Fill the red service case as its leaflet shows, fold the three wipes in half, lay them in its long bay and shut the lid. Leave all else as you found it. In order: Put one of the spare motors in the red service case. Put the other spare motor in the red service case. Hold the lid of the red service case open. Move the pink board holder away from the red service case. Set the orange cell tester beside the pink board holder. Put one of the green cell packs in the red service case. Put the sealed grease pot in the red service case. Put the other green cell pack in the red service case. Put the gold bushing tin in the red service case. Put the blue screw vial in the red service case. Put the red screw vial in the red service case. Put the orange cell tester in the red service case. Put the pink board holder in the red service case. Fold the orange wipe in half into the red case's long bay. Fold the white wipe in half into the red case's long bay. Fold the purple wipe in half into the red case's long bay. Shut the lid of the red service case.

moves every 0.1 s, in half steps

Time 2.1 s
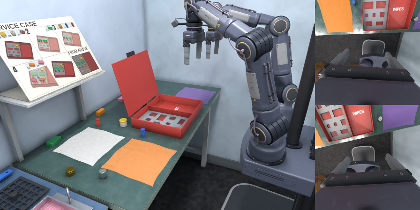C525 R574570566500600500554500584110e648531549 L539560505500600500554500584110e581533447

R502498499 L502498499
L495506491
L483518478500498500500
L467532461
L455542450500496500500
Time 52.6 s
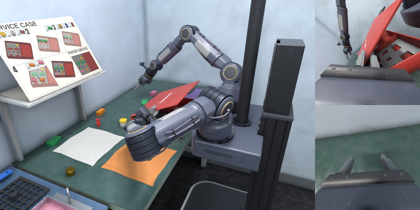C525 R461641641443576530547500588082e545544592 L497626523543500590564571469016e488595400

R418490451501492502500
R419492442501492502500
R429498436502496504500
R436502427502496504500
R441504420502496504500
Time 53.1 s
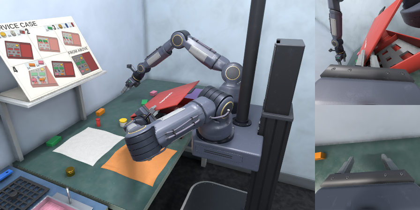C525 R441640625440575528543500590085e532549579 L497626523543500590564571469016e488595400

R447506417503496505500
R445508413
R447508419502498504500
R446508415502496504500
R449508418502496504500
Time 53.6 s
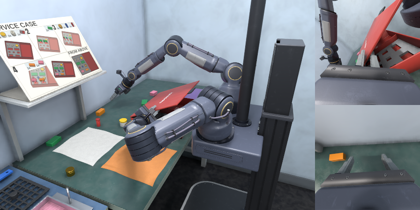C525 R426642603437572528540500592085e522555561 L497626523543500590564571469016e488596400

R447506417502496504500
R447506419502496504500e475546430
R451506422500496504500
R458506431500496504500
R469502450502498504500
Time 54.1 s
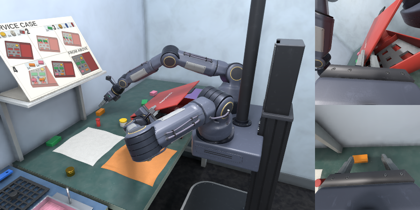C525 R412645582434570526537500593085e517565545 L497626523543500590564571469016e488596400

R479502466
R490500483
hold
hold
hold
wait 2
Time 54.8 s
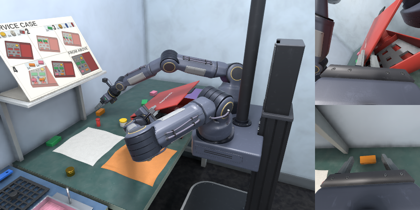C525 R409645577433570526536500593085e516569541 L497626523543500590564571469016e488596400

R504496505
hold
hold
hold
R500504500
R498512501500500500497
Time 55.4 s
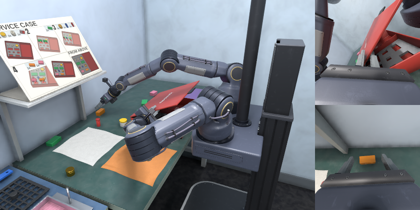C525 R409645577433569526536500593085e516569541 L497626523543500590564571469016e488596400

R497522504
R495526504
R495528503
R495526503
R495526503
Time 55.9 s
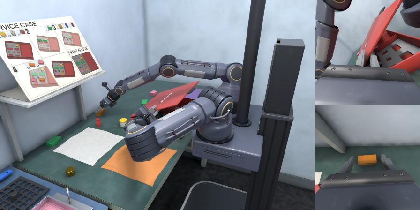C525 R407652578433570526536500593082e514577543 L497626523543500590564571469016e488596400

R496522502499498503500
R498516501
R499510503
R500504500500500500500
R503500501
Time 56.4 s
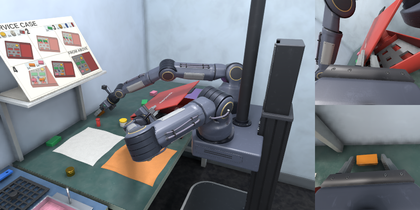C525 R406657578433569526536500593082e514581544 L497626523543500590564571469016e488596400

hold
hold
R503498501500500500497
R503496501500500500496
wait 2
R502498499500500500497
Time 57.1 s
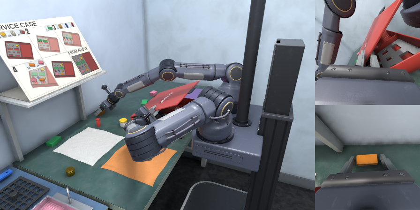C525 R406657578433569526536500593078e514581544 L497626523543500590564571469016e488596400

hold
R503498501500500500497
hold
R503498501500500500497
hold
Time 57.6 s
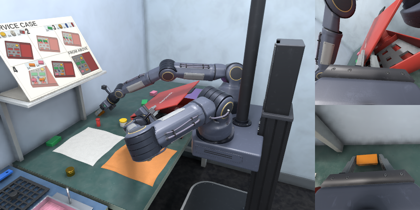C525 R406657578433570526536500593069e514582544 L497626523543500590564571469016e488596400

R503498501500500500497
hold
R503498501500500500497
hold
R503498501500500500497
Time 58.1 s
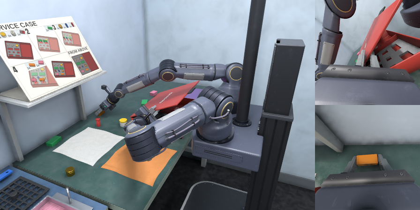C525 R406657578433570526536500593063e514582544 L497626523543500590564571469016e488596400

hold
R504498500499500503497
hold
R503498501500500500500
hold
